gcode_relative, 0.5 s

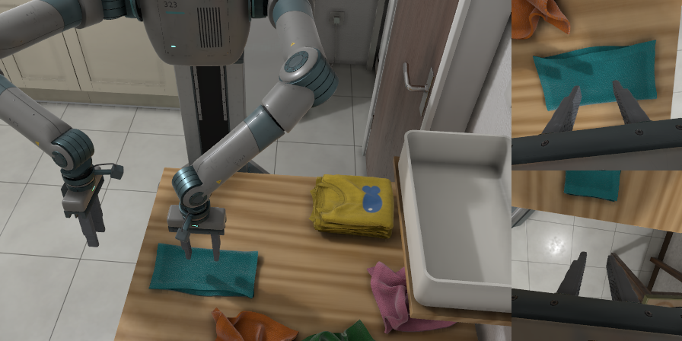R 654 -213 151, 14 0 -99, 99 -7 14, 38. L 659 40 81, 0 1 -100, -7 -100 0, 59. Base. Camera 1388 198 1184, -68 -2 -74, -2 100 -1

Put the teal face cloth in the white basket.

T1 G91 G1 X1.0 Y0.3 Z0.0
T2 G91 G1 X2.7 Y4.8 Z-52.0
